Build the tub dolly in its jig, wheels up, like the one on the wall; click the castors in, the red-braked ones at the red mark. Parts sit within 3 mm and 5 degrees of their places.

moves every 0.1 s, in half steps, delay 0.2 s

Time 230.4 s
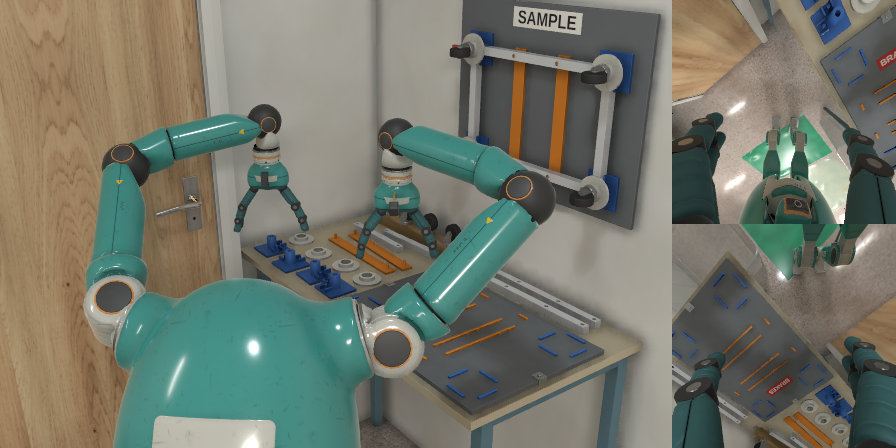C522 R529657598499600501401499510126t500425646i512574647m488574647e578611543 L461658639500600500600500490126t500575645i512426647m488426647e395614608

hold
R500494500 L500494500e499504504
R499480498e495476491 L499478498e500504511
R499464498502500499500e490454484 L501462497502500499500e501494510
R499450498e487442481 L501448497e505484507
R499444498502500499500e485440482 L499444496e507478502
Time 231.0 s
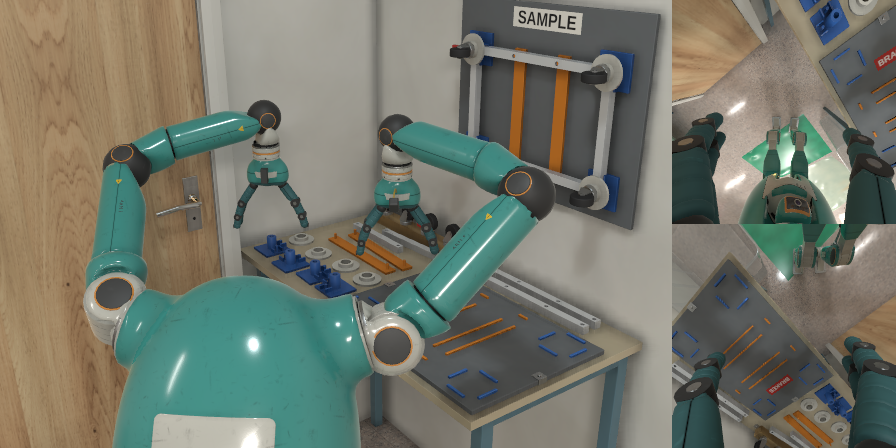C522 R529654598499600501401499510126t500425646i512574647m488574647e577609542 L461655639500600501600500490126t500575645i512426647m488426647e395614609

R499452498e488446485 L499452498500500500500e506474500
R499458498e488446485 L500456500e505470496
R500462500e488444485 L500460500e504468494
R500458500e486442484 L500460500e506468492
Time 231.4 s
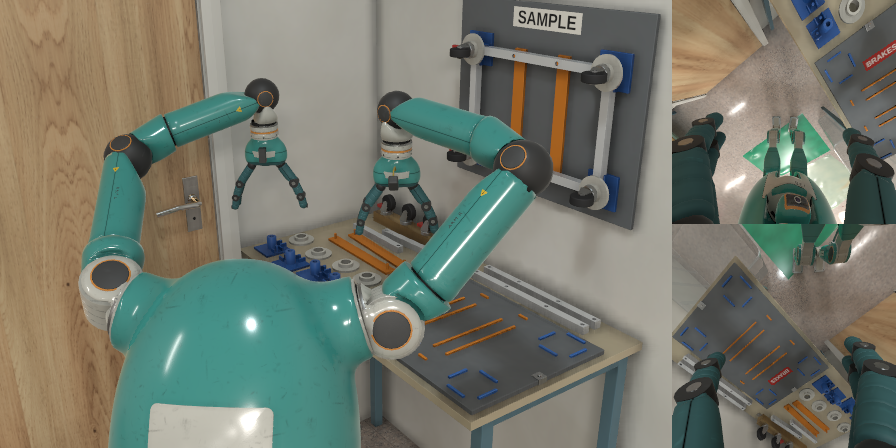C522 R529643597500600502401500510126t500425646i512574647m488574647e574597538 L461643639500600502600500490126t500575645i512426647m488426647e396609610

R500462500e485442486 L500466500e507472491
R501474502498500501500e483444489 L501476502e507476491
R502490506e485452493 L501492504498500501500e506486494
R500502506498500501500e492478501 L500508506e504504501
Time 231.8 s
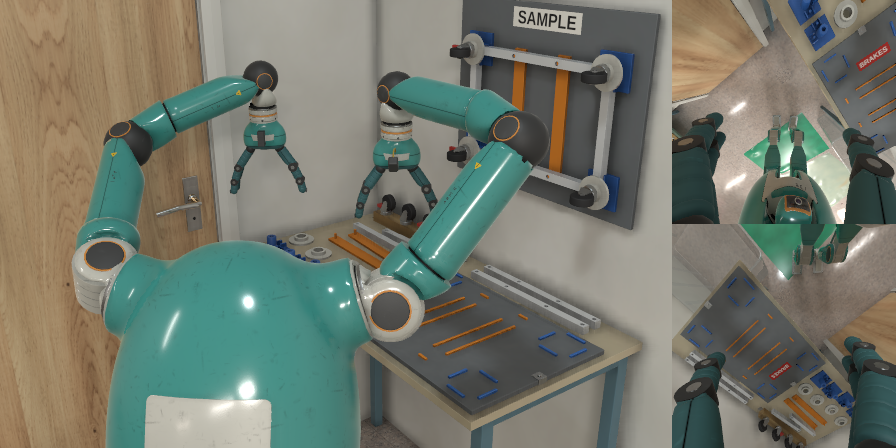C522 R529634597500600502401499510126t500425646i512574647m488574647e571584535 L460635639500600502600500490126t500575645i512426647m488426647e397602608

L499510504498500501500
R500502500 L501504502
hold
hold
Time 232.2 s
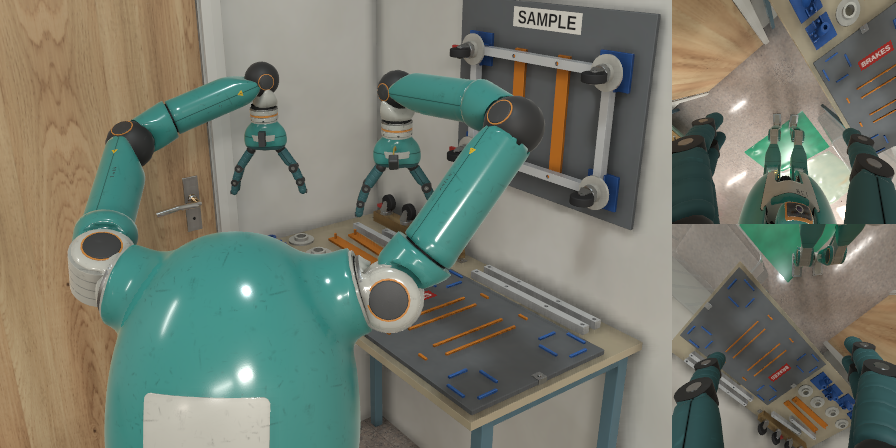C522 R529634598499600500401499510126t500425646i512574647m488574647e569578535 L461636640499600500600501490126t500575645i512426647m488426647e398602608

R500482500e503502503
R501466502e505504507
R500462500e505506509
R499468498e503508509
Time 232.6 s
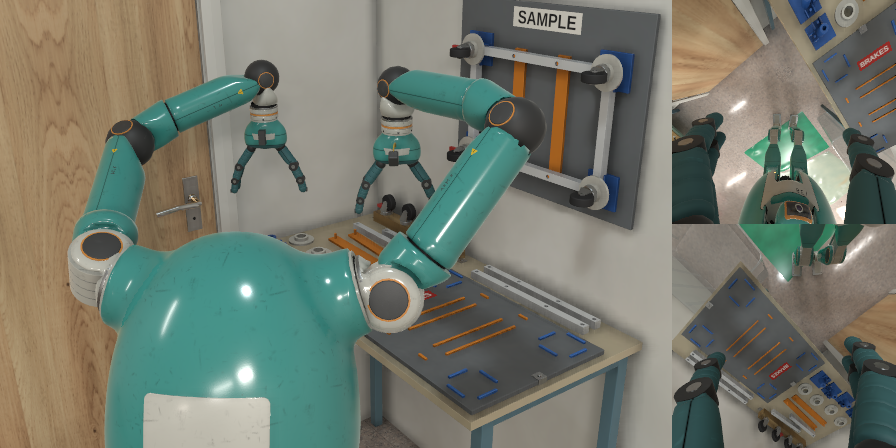C522 R529631598499600501401499510126t500425646i512574647m488574647e569579535 L461635639500600500600500490126t500575645i512426647m488426647e399602608

R500480500
hold
hold
hold
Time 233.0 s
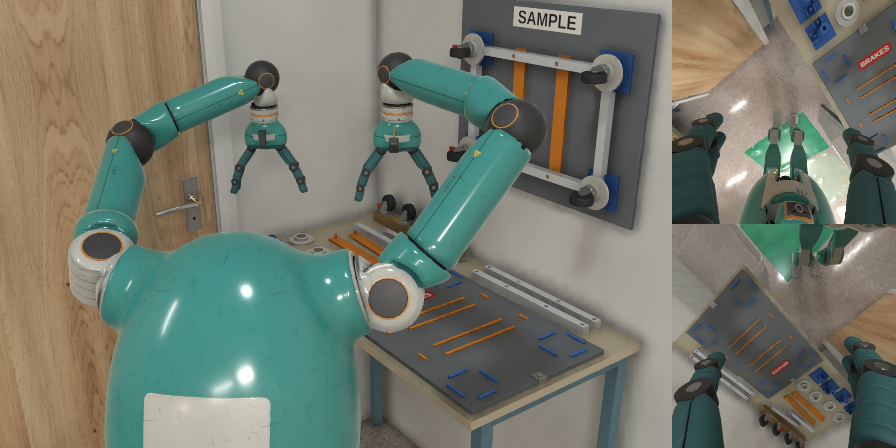C522 R529626598499600501401499510126t500425646i512574647m488574647e570580537 L461635640500600500600501490126t500575645i512426647m488426647e399602608

hold
B501500496
B503500488
B504501478
B506501469
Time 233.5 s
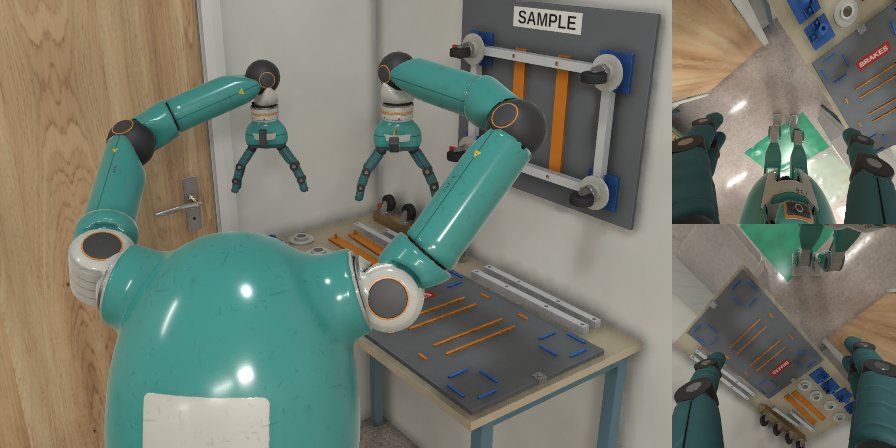C522 R530626598499600501401499511126t500425646i512574647m488574647e570580536 L462635640500600500599500489126t500575645i512426647m488426647e399602608

B508501461
B510502454
B511502447
B512502440
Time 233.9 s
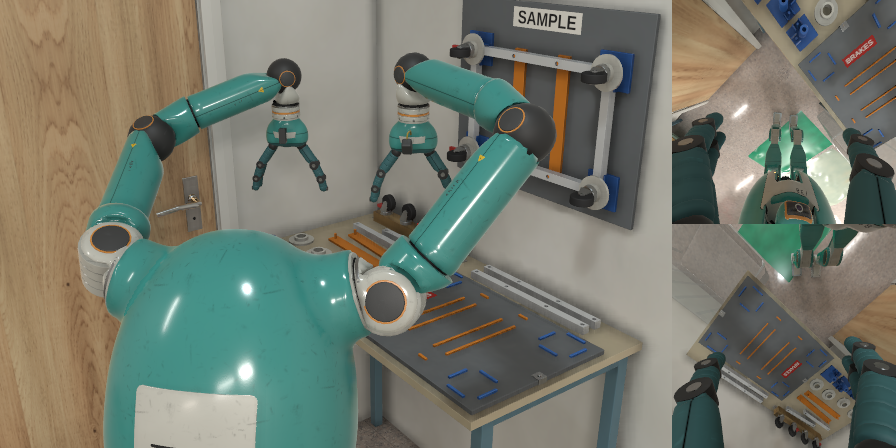C522 R538626593499600501402499521126t500425646i512574647m488574647e572580529 L474635642500600500598500479126t500575645i512426647m488426647e407602615

B513502434
B514502429
B515502425
B516502422
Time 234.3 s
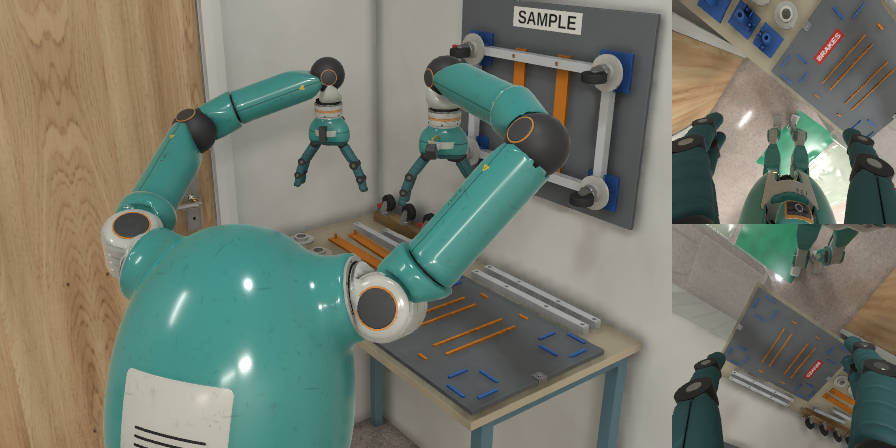C522 R551626582499600501408499539126t500425646i512574647m488574647e573580514 L498635642500600500592501462126t500575645i512426647m488426647e426602628

B517502420
B517502418
B517502418
B517502419
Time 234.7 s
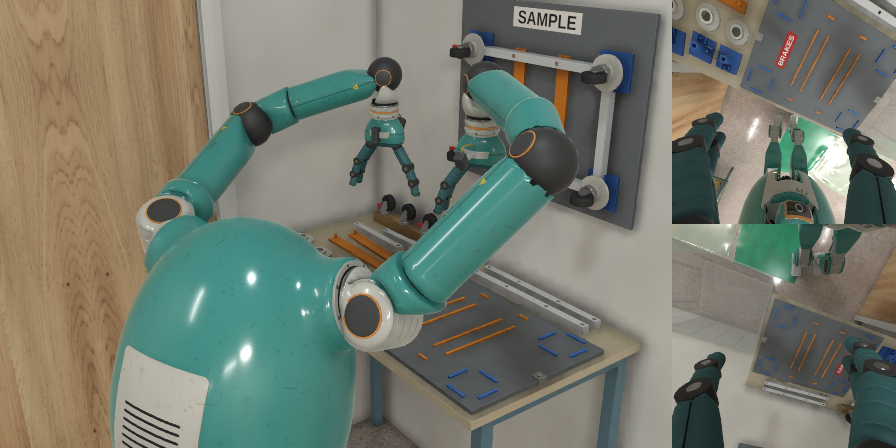C522 R565626566500600501420499560126t500425646i512574647m488574647e570580494 L528635636500600501581501441126t500575645i512426647m488426647e454602639

B516502421
B515501423
B515501426
B514502431
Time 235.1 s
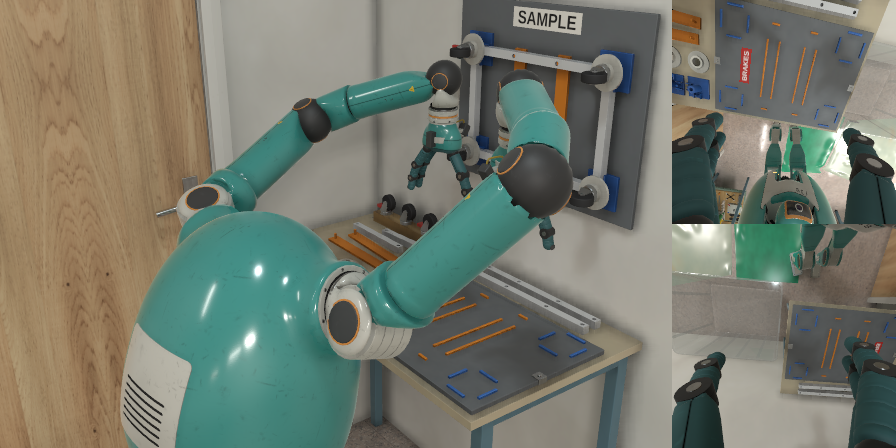C522 R575626545500600501437499577126t500425646i512574647m488574647e562580475 L556635623500600501564501423126t500575645i512426647m488426647e486602644

B513502437
B512502443
B510502449
B509501457
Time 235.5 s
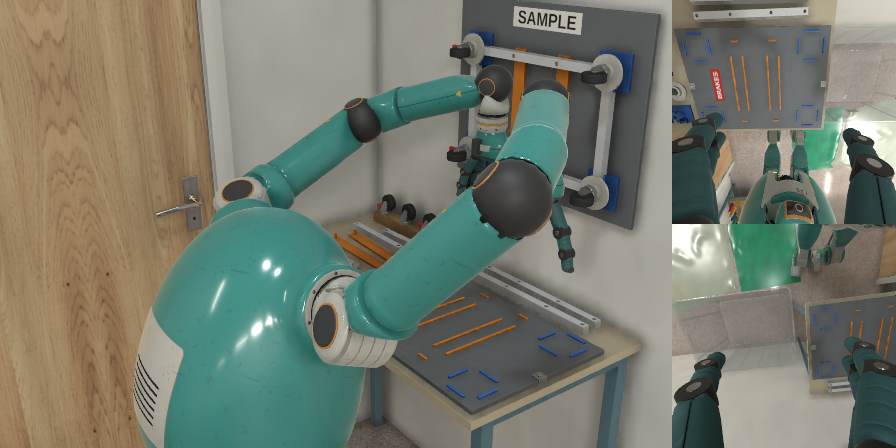C522 R580626527500600501454499589126t500425646i512574647m488574647e552580460 L576635607500600501547501412126t500575645i512426647m488426647e513602641

B507501465
B505501474
B503501482
B502500491
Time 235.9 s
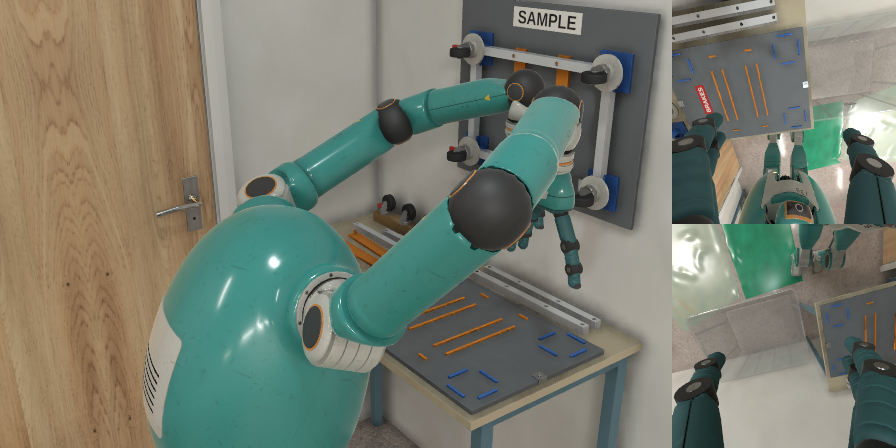C522 R581626515500600501465499594126t500425646i512574647m488574647e544580452 L587635595500600501536501407126t500575645i512426647m488426647e530602637

hold
hold
hold
hold
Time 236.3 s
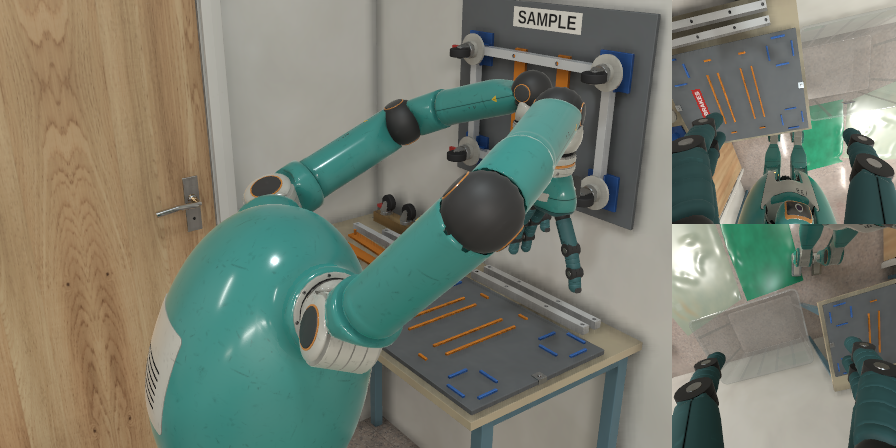C522 R580626513500600501467499594126t500425646i512574647m488574647e542580450 L589635592500600501533501406126t500575645i512426647m488426647e534602635

E510505
E535516
E565530
E587539
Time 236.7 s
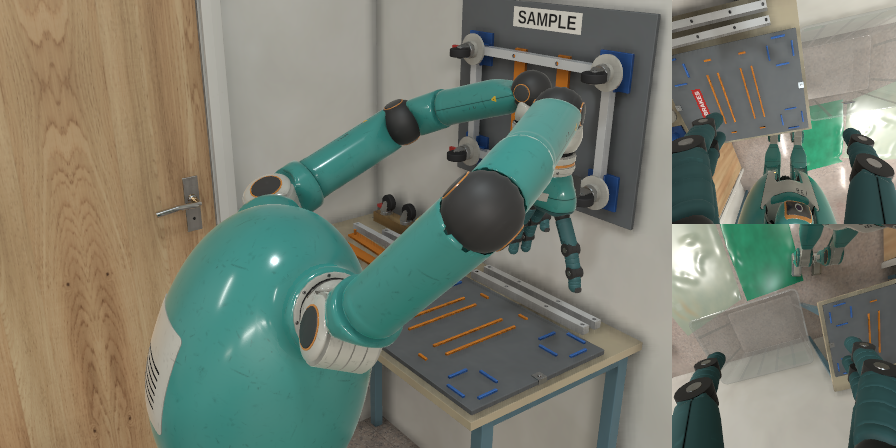C522 R580626513501600501467499594126t500425646i512574647m488574647e542580450 L589635593500600501533500406126t500575645i512426647m488426647e534602635

E588540
E566530
hold
hold
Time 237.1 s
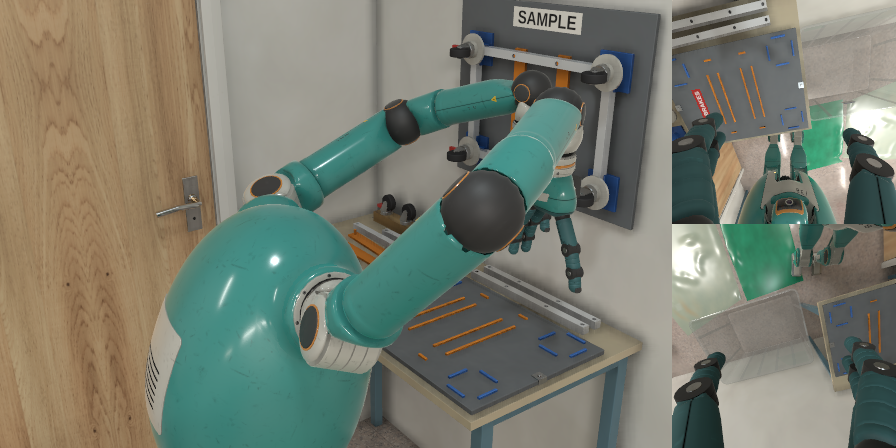C522 R580626513500600501467499594126t500425646i512574647m488574647e542580450 L589635593500600501533500406126t500575645i512426647m488426647e534602635

hold
hold
hold
hold
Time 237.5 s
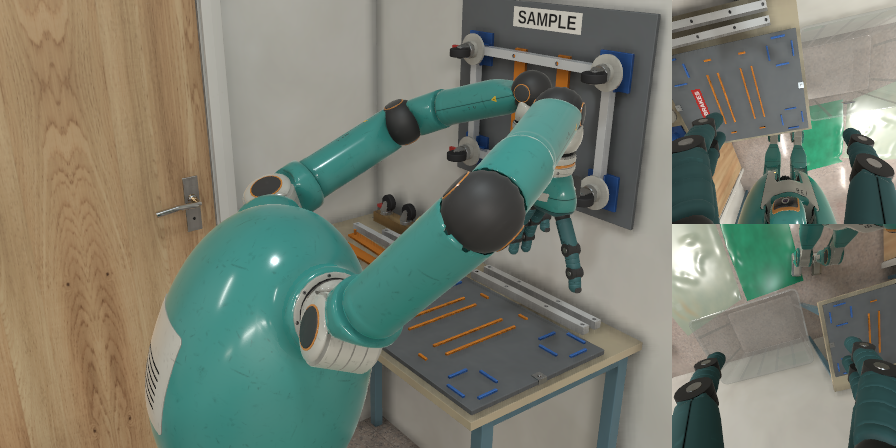C522 R580626513500600501467499594126t500425646i512574647m488574647e542580450 L589635593500600501533500406126t500575645i512426647m488426647e534602635

L499502502t500499500i500501500m500501500
L491506511500496500500t500491500i500509500m500509500e488494516
L479512523500490500500t500488500i500512500m500512500
L463522538500482500500t500489500i500511500m500511500
L449532553500476500500t500492500i500511500m500511500
L439538566500470500500t500493500i500511500m500511500
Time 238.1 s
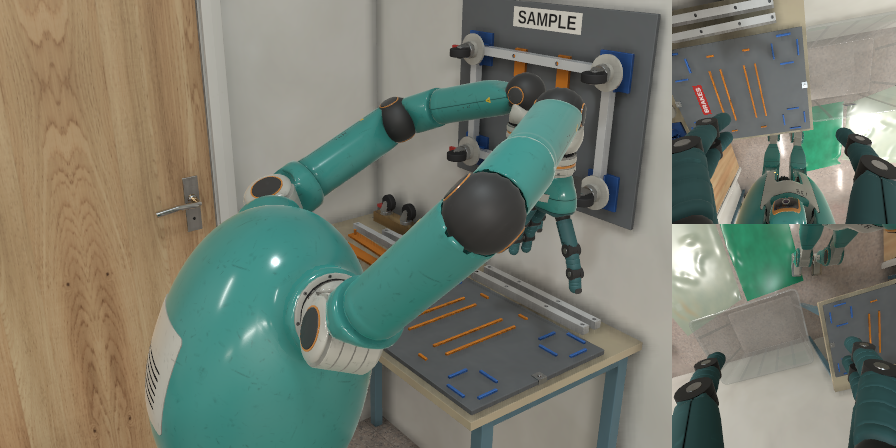C522 R580626513500600501467499594126t500425646i512574647m488574647e542580450 L586637596500600501538501408112t500565646i512436647m488436647e532601639

L436540571499468502500t500494500i500511500m500511500
L433542572499468502500t500494500i500511500m500511500
L433544572499468502500t500494500i500511500m500511500
L433542572500468500500t500493500i500511500m500511500
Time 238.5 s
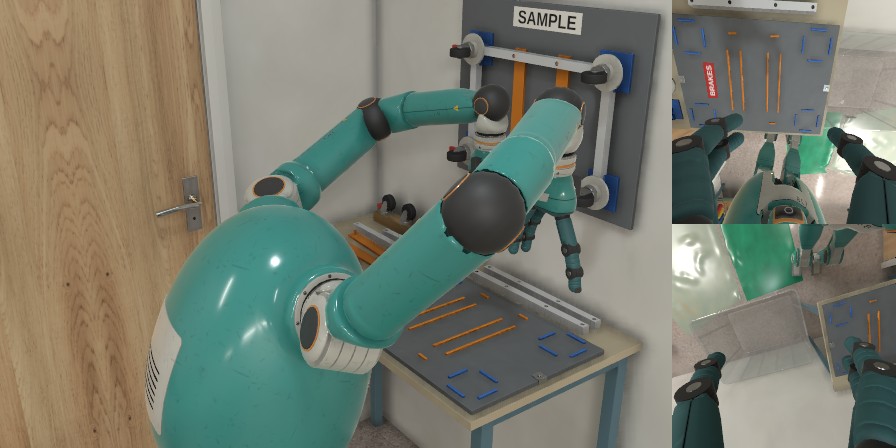C522 R580626513500600501467499594126t500425646i512574647m488574647e542580450 L573646610500600500558500418091t500557646i512449647m488449647e520605655

L433542572500468500500t500492500i500510500m500510500e413510555
L433542572499468502500t500491500i500505500m500505500
L433542572499468502500t500491500i500504500m500504500
L434542570501468503500t500491500
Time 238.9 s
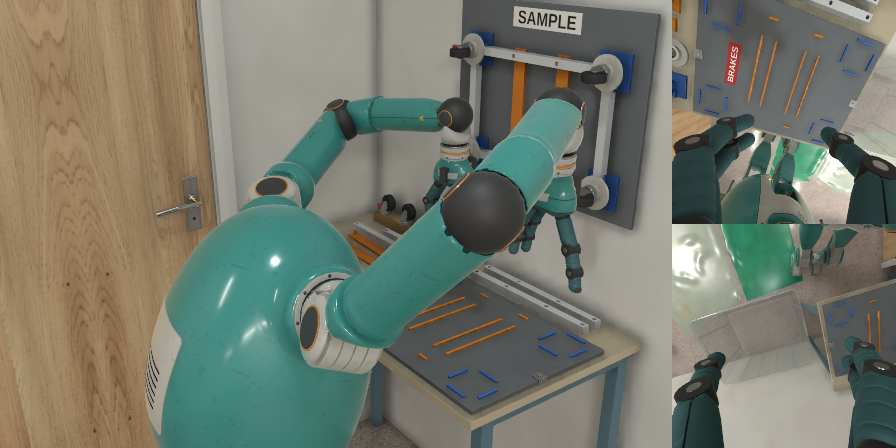C522 R580626513501600501467499594126t500425646i512574647m488574647e542580450 L558655626501600500576500435071t500549646i512461647m488461647e502608669

L436542571502468501500t500499499i500504499m500504499
L435542573500468500500t500483497i500516497m500516497
L433542572500470500500t500497500i500502500m500502500
L433542572500470500500i500497500m500497500
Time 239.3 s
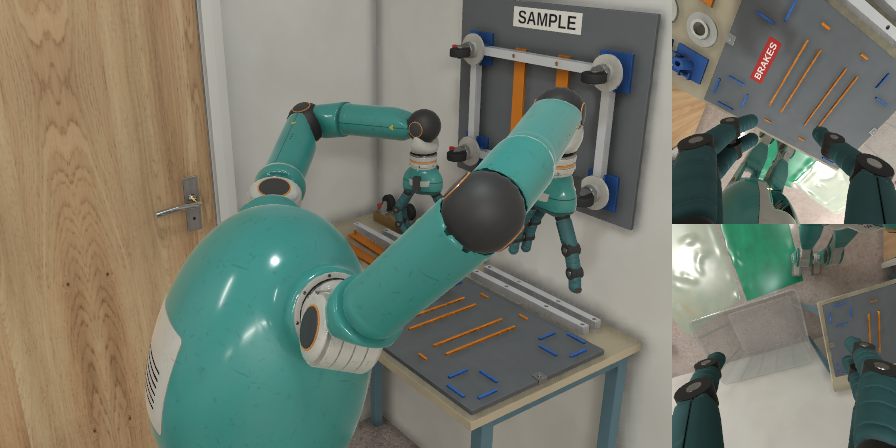C522 R580626513500600501467499594126t500425646i512574647m488574647e542580450 L543664641500600500589500455059t500541646i512465646m488465646e482611677

L433542572500468500500i500492501m500492501
L433542572500468500500t500502500
L434542570502468501500
L435542573502468501500
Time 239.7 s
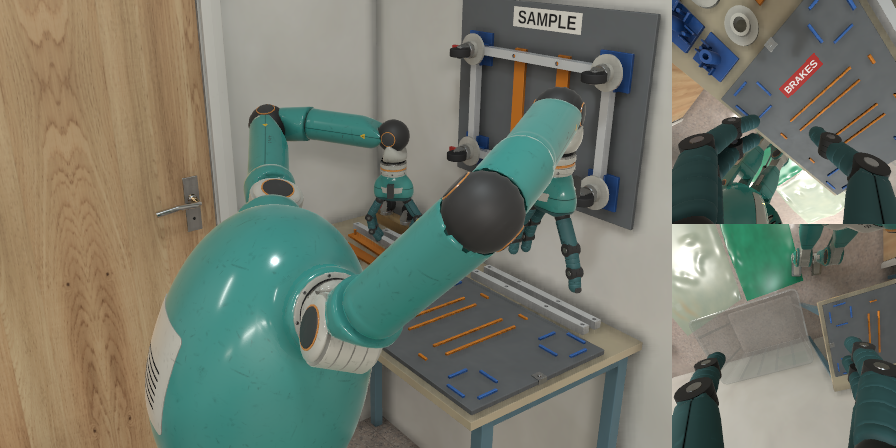C522 R580626513500600501467499594126t500425646i512574647m488574647e542580450 L528674657500600500597500477055t500537646i512465646m488465646e460612678

L433542572500468500500
L433542572500468500500e437494476
L433542572500468500500
L436542571500468500500
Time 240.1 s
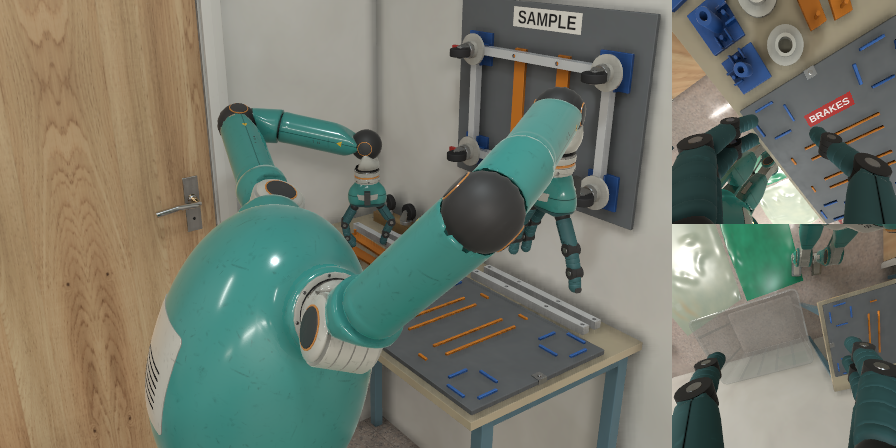C522 R580626513500600501467499594126t500425646i512574647m488574647e542580450 L514683672500600500600500501056t500537645i512464646m488464646e442610674

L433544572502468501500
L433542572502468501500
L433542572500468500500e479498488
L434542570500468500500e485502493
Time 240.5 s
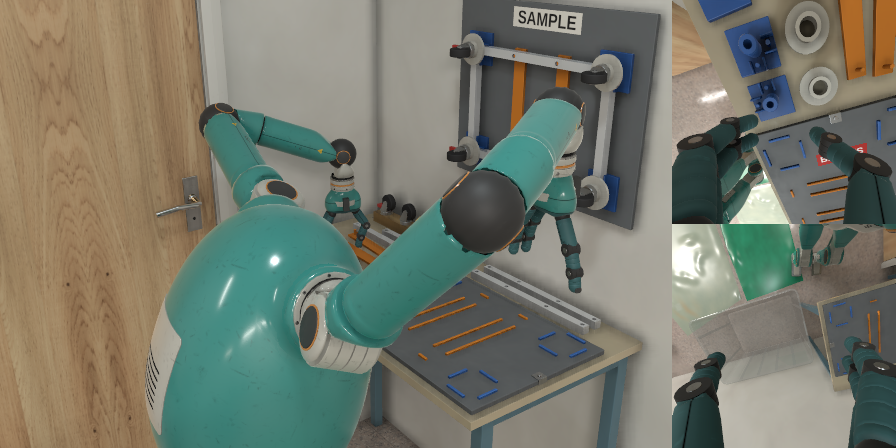C522 R580626513500600501467499594126t500425646i512574647m488574647e542580450 L499692688500600500597500525056t500537645i512464646m488464646e433609669

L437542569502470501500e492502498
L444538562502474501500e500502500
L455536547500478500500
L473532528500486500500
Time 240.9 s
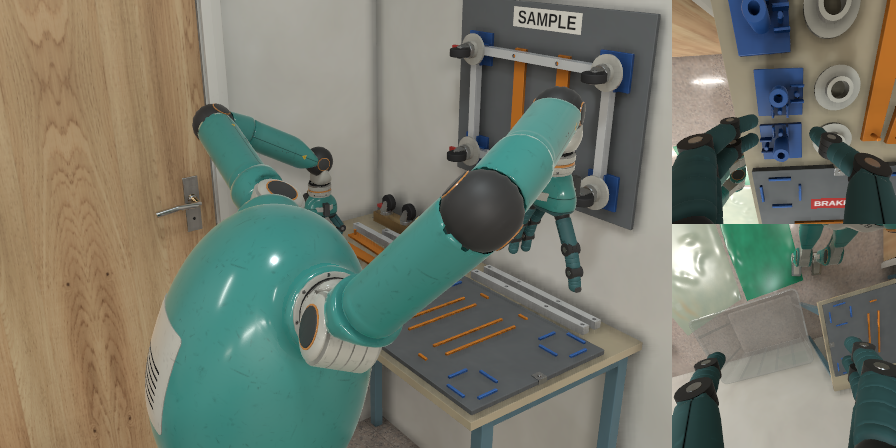C522 R580626513501600501467499594126t500425646i512574647m488574647e542580450 L485701703500600500588500547056t500537645i512464646m488464646e429608667

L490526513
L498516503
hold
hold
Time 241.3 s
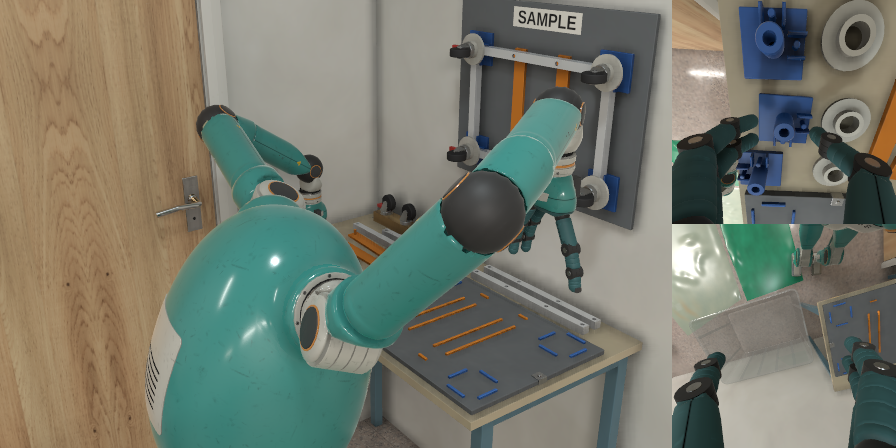C522 R580626513501600501467499594126t500425646i512574647m488574647e542580450 L480708708500600499584500554056t500537645i512464646m488464646e431609668

hold
hold
L504500493502500501500t500492500i500508500m500508500
L510504487t500488500i500512500m500512500
L509514489502500501500t500488500i500512500m500512500
